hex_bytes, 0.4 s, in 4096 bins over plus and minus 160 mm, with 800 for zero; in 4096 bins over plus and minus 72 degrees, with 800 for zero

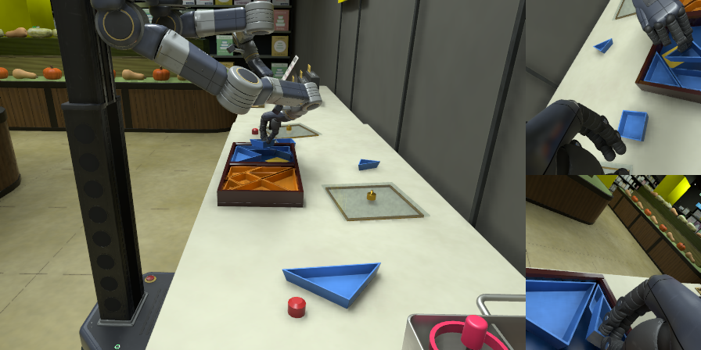R 17 362 1269, -19 96 20, -67 -27 69, 0, tips 14 40 123, 23 52 125, 7 52 125, -10 43 56, -22 42 51. L -12 248 1529, -7 100 5, -80 -8 59, 14, tips 15 -33 124, 23 -61 125, 7 -62 126, -10 -40 66, -22 -39 59. Base. Camera 445, 0 36 93, 100 -1 0

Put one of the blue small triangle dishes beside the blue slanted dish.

80B7AE9007BE7C582EFFF800800800800800800800800800800800800800800800800800800800800800DBB800800800800800800800800800800800800800800800800800800
